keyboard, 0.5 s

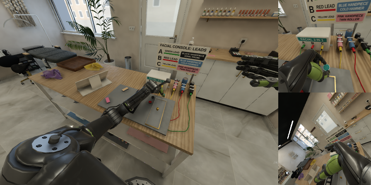R 286 109 218, -87 10 48, 47 -10 88, 96, tips 15 -12 123, 21 106 124, 4 106 125, -13 107 122, -28 104 102. L 194 499 566, 53 85 2, 2 1 -100, 11, tips 15 -28 124, 16 -65 125, 7 -43 66, -10 -41 58, -21 -40 53. Base. Camera 571, 0 65 76, 100 0 0

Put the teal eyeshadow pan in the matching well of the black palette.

L> a97 w46 q15 x11 middle 0 -1 -3 little 0 -1 -1
